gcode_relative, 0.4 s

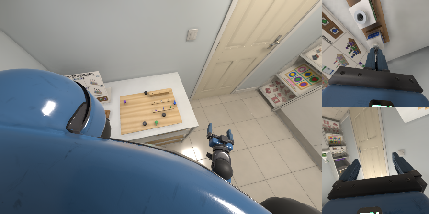R 392 -202 315, 94 4 -34, -4 100 0, 94. L 186 831 149, 3 17 -98, -99 16 0, 9. Base. Camera 90 27 908, 44 19 -88, 40 -92 0

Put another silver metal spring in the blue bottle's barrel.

T2 G91 G1 X0.1 Y0.3 Z-4.7 A0.0 B0.0 C0.0 S0.0
